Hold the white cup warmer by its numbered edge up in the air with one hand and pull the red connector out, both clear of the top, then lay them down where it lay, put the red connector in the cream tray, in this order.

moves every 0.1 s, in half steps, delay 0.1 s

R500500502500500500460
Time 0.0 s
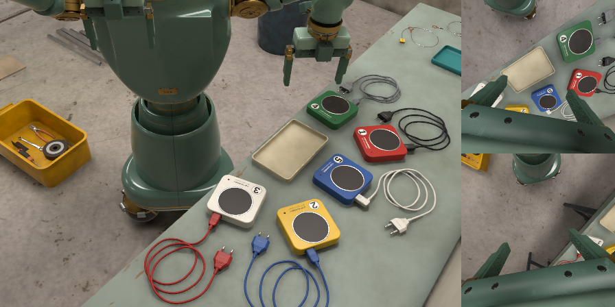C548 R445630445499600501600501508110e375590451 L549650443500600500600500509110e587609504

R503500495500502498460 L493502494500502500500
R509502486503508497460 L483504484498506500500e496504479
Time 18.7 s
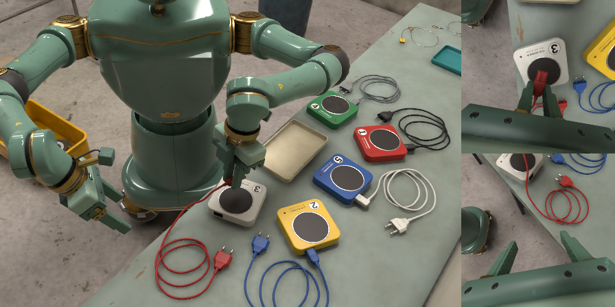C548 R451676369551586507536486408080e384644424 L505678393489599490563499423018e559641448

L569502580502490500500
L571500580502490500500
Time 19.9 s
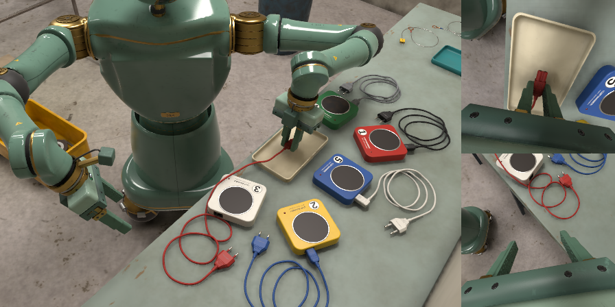C548 R451676369551586507536486408080e384644424 L540692432491599489576500435018e592652492

L500514502
hold
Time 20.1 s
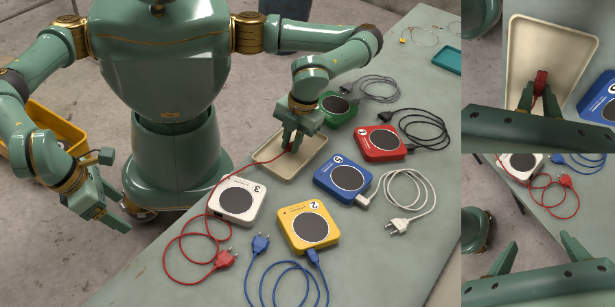C548 R451676369551586507536486408080e384644424 L541695432491599489577500436018e592653493

hold
hold
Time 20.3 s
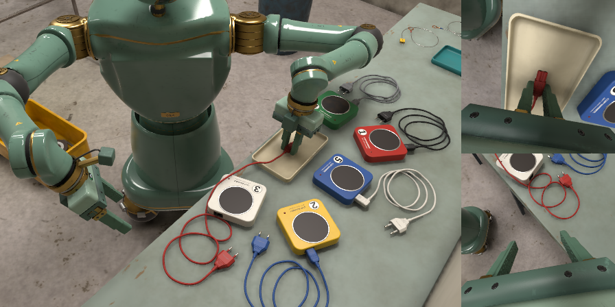C548 R451676369551586507536486408080e384644424 L541695432491599489577500436018e592653493

L502498502500500500516
hold
hold
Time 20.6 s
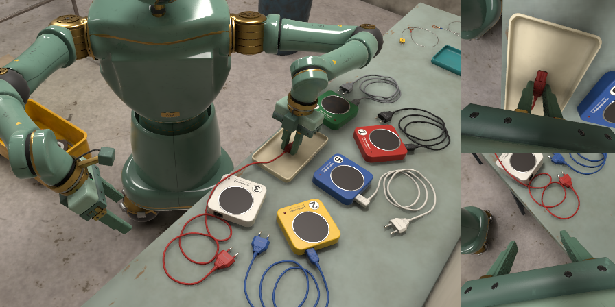C548 R451676369551586507536486408080e384644424 L541695433491599489577500436020e592653493

hold
L498496500
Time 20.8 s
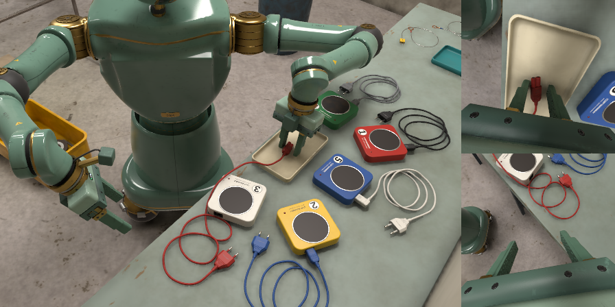C548 R451676369551586507536486408080e384644424 L541695433491599489577500436034e592653493

L498488500
L500474502
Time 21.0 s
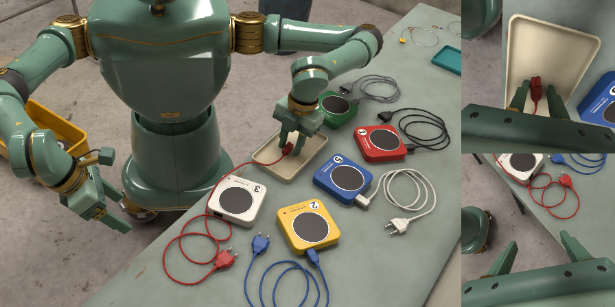C548 R451676369551586507536486408080e384644424 L541695432491599489577500436034e592653493

L500458502
L500442502
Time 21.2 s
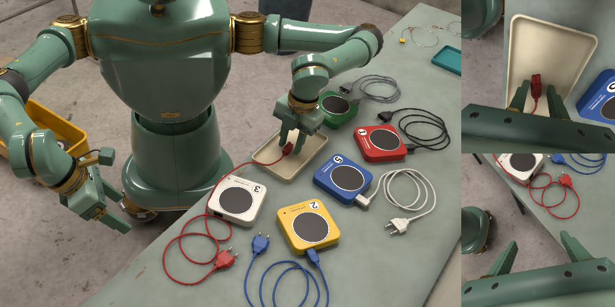C548 R451676369551586507536486408080e384644424 L541693432491599489577500436034e592653493

L500430502
L500424500500500500540
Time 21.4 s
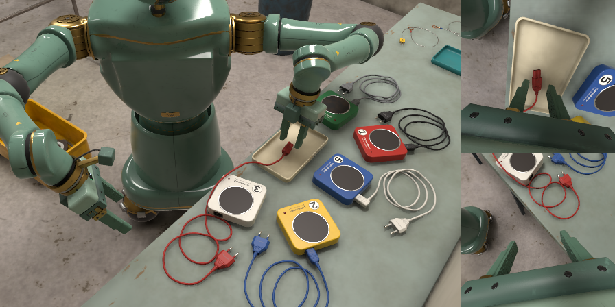C548 R451676369551586507536486408080e384644424 L541686433491599489577500436034e592651492

L500426500500500500540
L500440502500500500540
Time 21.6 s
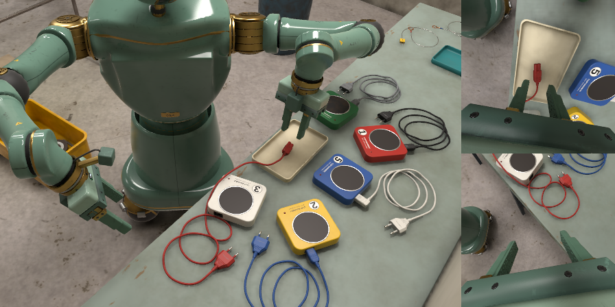C548 R451676369551586507536486408080e384644424 L541678432491599489577500436034e591647490

L500458502500500500540
L500476502500500500540
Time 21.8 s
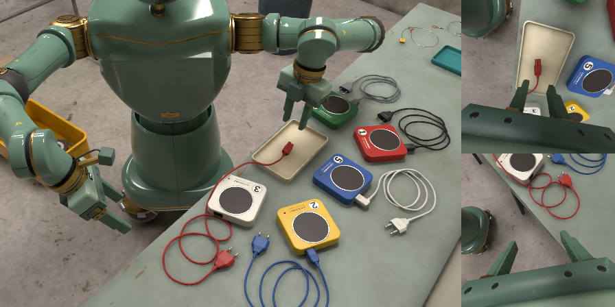C548 R451676369551586507536486408080e384644424 L541671433491599489577500436034e590645489

L498490500500500500534
hold
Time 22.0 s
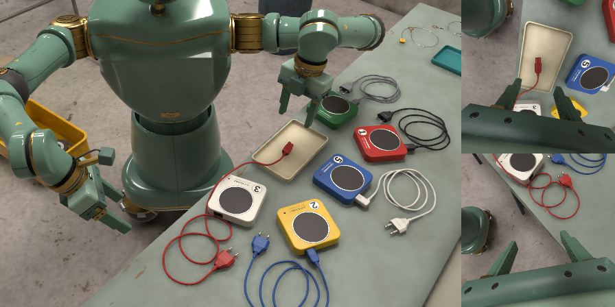C548 R451676369551586507536486408080e384644424 L541668433491599489577500436074e590643489

L500500502
hold
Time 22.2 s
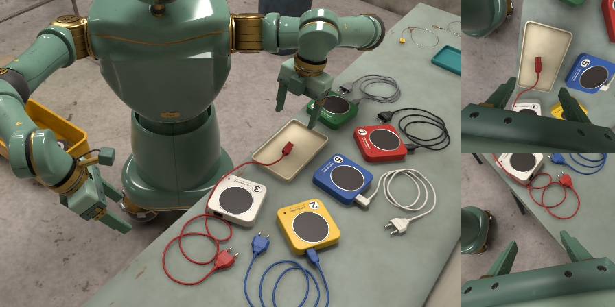C548 R451676369551586507536486408080e384644424 L541668432491599489577500436080e590643488

hold
hold
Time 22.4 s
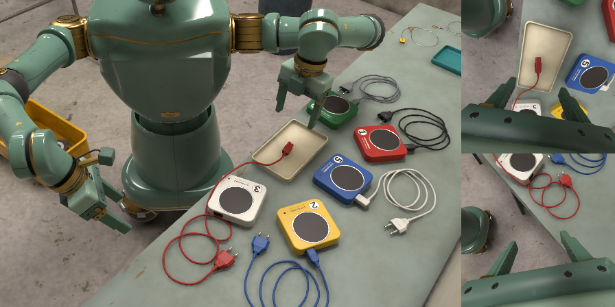C548 R451676369551586507536486408080e384644424 L541668432491599489577500436080e590643489

hold
hold
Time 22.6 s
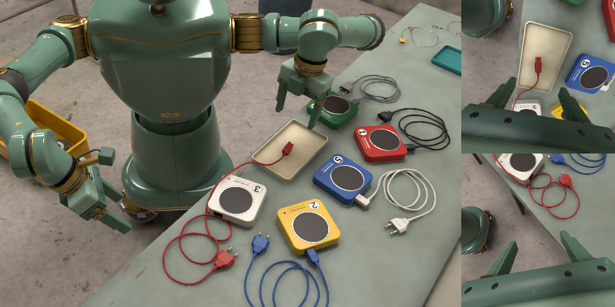C548 R451676369551586507536486408080e384644424 L541668432491599489577500436080e590643489

hold
hold
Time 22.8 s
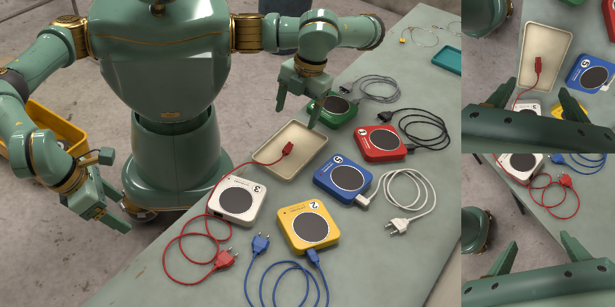C548 R451676369551586507536486408080e384644424 L541668432491599489577500436080e590643489

hold
hold
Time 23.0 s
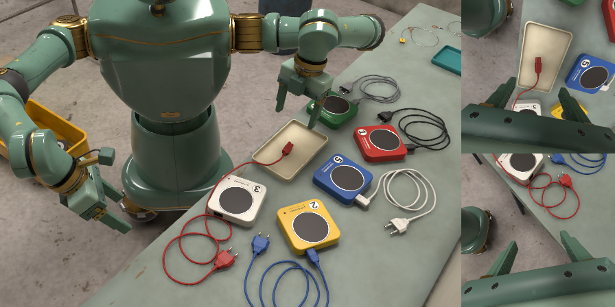C548 R451676369551586507536486408080e384644424 L541668432491599489577500436080e590643489

done
